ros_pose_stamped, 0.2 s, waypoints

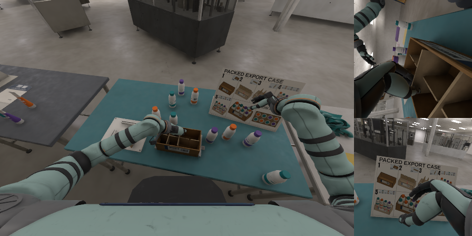R 449 -352 242, 38 43 -82, 75 -66 0, 45, tips 13 11 105, 20 68 105, 6 68 105. L 391 -17 90, 49 -17 -86, 20 98 -8, 0, tips 12 -34 104, 20 -45 105, 5 -45 105. Base. Head 0 53. Camera 71 -1 649, 59 0 -81, 0 -100 0
right_pose: {position: {x: 0.4488, y: -0.3518, z: 0.2418}, orientation: {x: -0.870, y: -0.390, z: -0.276, w: 0.124}}
right_gripper: {position: 0.0446}
right_thumb: {thumb_x: 0.0129, thumb_y: 0.0106, thumb_z: 0.1048}
right_index: {index_x: 0.0200, index_y: 0.0676, index_z: 0.1053}
right_middle: {middle_x: 0.0058, middle_y: 0.0679, middle_z: 0.1049}
left_pose: {position: {x: 0.3910, y: -0.0170, z: 0.0896}, orientation: {x: 0.086, y: 0.960, z: -0.067, w: 0.259}}
left_gripper: {position: 0.0000}
left_thumb: {thumb_x: 0.0122, thumb_y: -0.0341, thumb_z: 0.1042}
left_index: {index_x: 0.0198, index_y: -0.0449, index_z: 0.1052}
left_middle: {middle_x: 0.0051, middle_y: -0.0455, middle_z: 0.1050}
base: {forward: 0.0000, left: 0.0000, turn_left: 0.000}
head: {pan: 0.001, tilt: 0.926}

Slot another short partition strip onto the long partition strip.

right_pose: {position: {x: 0.4488, y: -0.3516, z: 0.2419}, orientation: {x: -0.868, y: -0.396, z: -0.274, w: 0.124}}
right_gripper: {position: 0.0442}
right_thumb: {thumb_x: 0.0130, thumb_y: 0.0105, thumb_z: 0.1048}
right_index: {index_x: 0.0200, index_y: 0.0670, index_z: 0.1053}
right_middle: {middle_x: 0.0054, middle_y: 0.0671, middle_z: 0.1048}
left_pose: {position: {x: 0.3909, y: -0.0168, z: 0.0764}, orientation: {x: 0.080, y: 0.959, z: -0.070, w: 0.261}}
left_thumb: {thumb_x: 0.0140, thumb_y: -0.0454, thumb_z: 0.0996}
left_index: {index_x: 0.0184, index_y: -0.0393, index_z: 0.1030}
left_middle: {middle_x: 0.0047, middle_y: -0.0404, middle_z: 0.1027}
base: {forward: 0.0001, left: -0.0009, turn_left: 0.000}
